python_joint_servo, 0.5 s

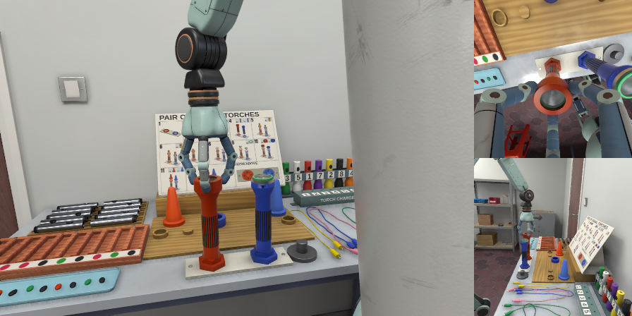R joints -15 21 117 -4 35 164, 395 111 196, 0 0 -100, -83 -55 0, 53, tips 0 -35 146, 29 17 146, -30 17 147. Torso joints 272. Base. Camera -134 303 351, 88 -43 -19, -45 -89 -3
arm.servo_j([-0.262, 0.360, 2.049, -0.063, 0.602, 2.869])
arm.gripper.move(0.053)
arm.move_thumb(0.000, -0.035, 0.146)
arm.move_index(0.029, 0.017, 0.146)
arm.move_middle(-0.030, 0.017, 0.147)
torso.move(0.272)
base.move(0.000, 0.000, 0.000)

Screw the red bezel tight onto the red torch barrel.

arm.servo_j([-0.264, 0.360, 2.049, -0.070, 0.602, 2.252])
arm.gripper.move(0.064)
arm.move_thumb(0.000, -0.040, 0.146)
arm.move_index(0.034, 0.020, 0.146)
arm.move_middle(-0.034, 0.020, 0.147)
